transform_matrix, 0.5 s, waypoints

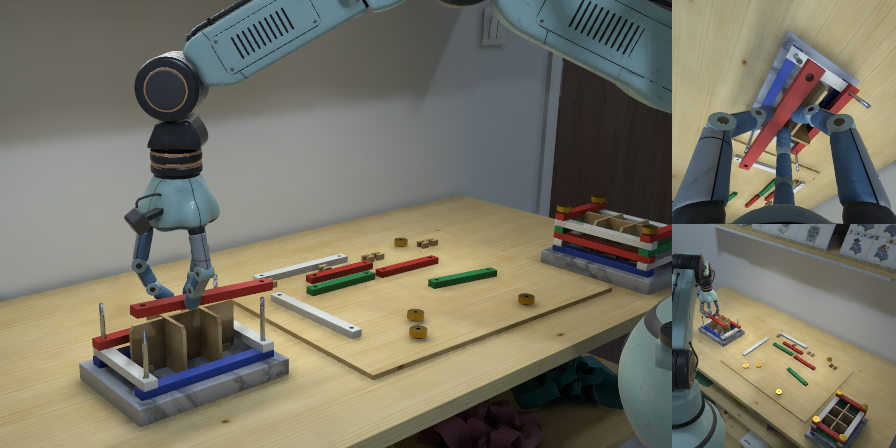R 457 450 135, 0 0 -100, 100 -2 0, 22, tips 0 -21 146, 15 9 145, -15 9 146. Base. Camera -398 964 514, 72 -64 -28, -66 -75 1
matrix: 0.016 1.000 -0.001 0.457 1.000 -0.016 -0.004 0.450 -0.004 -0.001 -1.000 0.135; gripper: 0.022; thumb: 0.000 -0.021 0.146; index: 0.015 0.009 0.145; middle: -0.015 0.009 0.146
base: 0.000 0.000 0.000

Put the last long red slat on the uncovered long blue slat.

matrix: -0.002 1.000 0.001 0.449 0.999 0.002 -0.042 0.455 -0.042 0.001 -0.999 0.128; gripper: 0.007; thumb: 0.000 -0.015 0.144; index: 0.015 0.006 0.145; middle: -0.016 0.005 0.145
